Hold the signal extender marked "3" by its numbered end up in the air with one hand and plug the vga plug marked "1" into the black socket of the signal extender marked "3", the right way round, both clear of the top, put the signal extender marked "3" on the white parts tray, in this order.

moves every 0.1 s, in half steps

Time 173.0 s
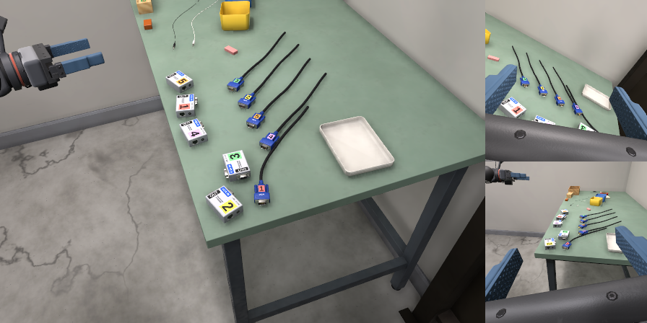C547 R545602288456507590587477544110e539688156 L419602422585507552552479417110e253622363

R499498498500500500464 L499498498500500500460
R496504512495502498500 L507502497498500501460
R480512536488502496500 L510504494495498504460
R464520560478504494500 L511506491492496506460
R455528579471506493500 L514508492492496506477
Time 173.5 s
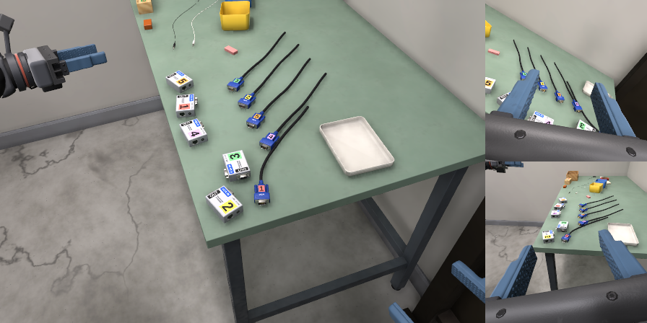C547 R541606298459520589587480545074e547679155 L422604422584512553555477419058e255623365

R454530582470506491500 L516510491492496506500
R461526573475506491500 L520510490490496506500
R466522564477506492500 L520510490490496506500
R470520554480506493500 L518508490492498506500
R473516544482504494500 L516506491492498506500
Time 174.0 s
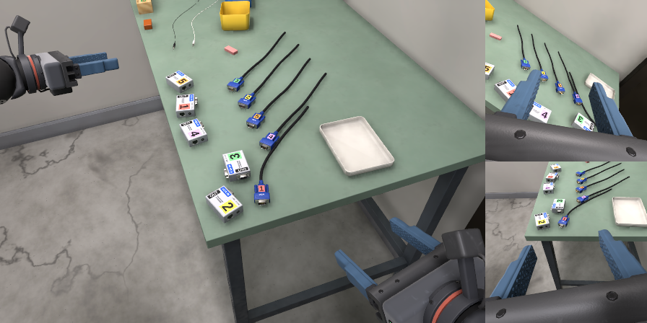C547 R531613317465542584588484544074e570648159 L427607420581521555559474423058e262628370

R477514538485504495500e540464559 L513504490493498505500
R479512537485504495500e526514582 L511506491493498505500
R476514542484502494500e516550610 L514508492493498503500
R471516551481502495500e513552629 L517508493491498504500
R469520556479504496500e513534631 L517508493492496506500
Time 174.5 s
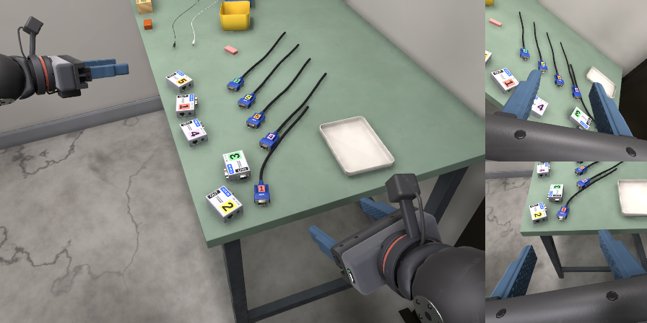C547 R525618330469556577589488544074e577650182 L432610418579529555562471427058e269632375

R468520559478506494500e513520631 L518508490490496506500
R463520561476506490500 L521510487490496506500
R459522569474506489500 L521510489490496506500
R456526577470506491500 L514506492493498505500
R454528582468506492500
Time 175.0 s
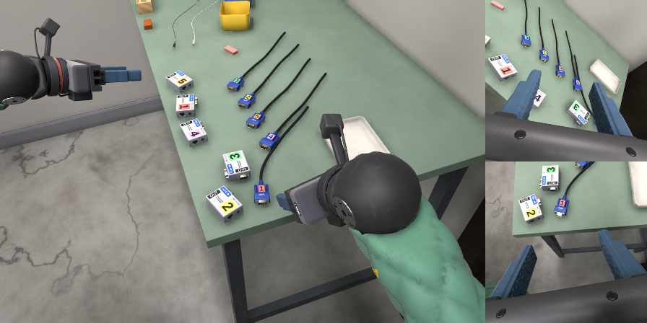C547 R515626350478575562590492542074e579653221 L437613416575537554565469431058e278637380

R452526583470506491500
R451528585468506490500 L498496496500500500500
R453528585468506490500 L498496496
R453528585468506490500
R454526582468508490500e466446627
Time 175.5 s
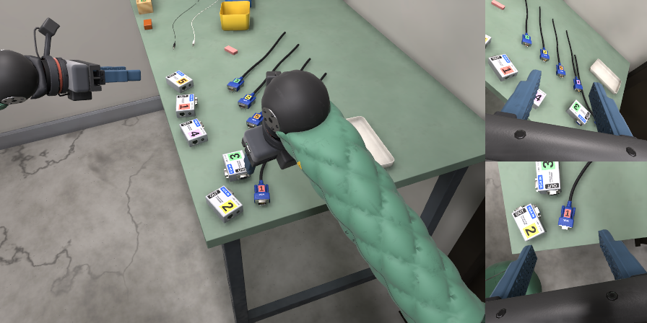C547 R502634374488592537592497538074e571649261 L436613416575538554566469431058e278637380

R453526585468508490500e479406617
R455524584469508489500e484382606
R456524581470506491500e472380605
R454522582468506492500e457378609
R454526582468508492500e438396610
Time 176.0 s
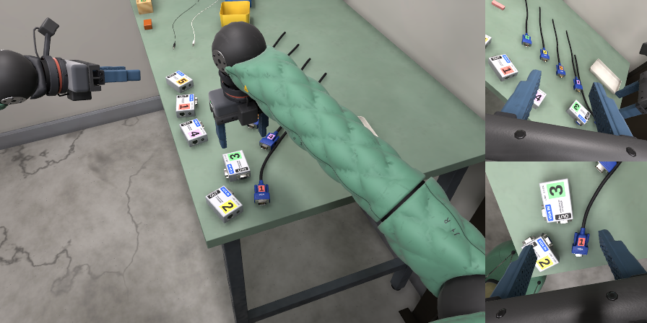C547 R490642397499600507594499533074e564619291 L436613416575537554566469431058e278637380

R458532576468508492500e425416605
R463540567468506492500e417430597
R476556542473506492500e426458578
R489570515478506494500e447486550
R498568501482504494500e462490533
